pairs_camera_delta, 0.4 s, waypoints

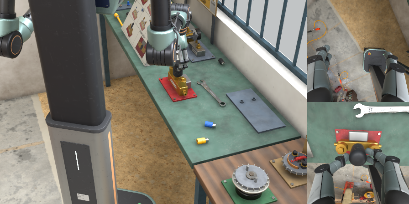R 104 -159 1776, 1 81 59, 41 53 -74, 38, tips 0 -29 145, 12 25 146, -12 28 147. L -408 -265 1809, 0 63 78, 97 20 -16, 126, tips 0 75 145, 12 -74 147, -12 -74 147. Base. Camera 1043, -1 -81 -59

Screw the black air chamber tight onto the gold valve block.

R: position x=+0 y=+0 z=+0 rotation rx=+0.0 ry=+0.3 rz=+0.2 grip=+13 thumb thumb_x=+0 thumb_y=-7 thumb_z=+0 index index_x=+0 index_y=+9 index_z=+0 middle middle_x=+0 middle_y=+7 middle_z=+0 | L: position x=+0 y=+0 z=+0 | base forward=+0 left=+0 turn_left=+0.0
